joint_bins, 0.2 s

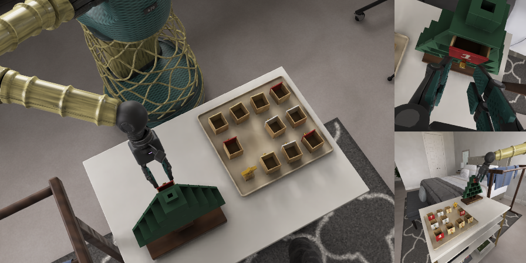R joints 143 54 40 110 -86 -62 58, 772 -363 285, 43 -7 -90, -17 -99 -1, 36. Torso joints 536. Base. Camera 1206 -472 1491, -36 21 -91, 62 78 -6

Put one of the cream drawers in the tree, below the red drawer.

128 128 127 129 126 128 130 0 128 128 128 128
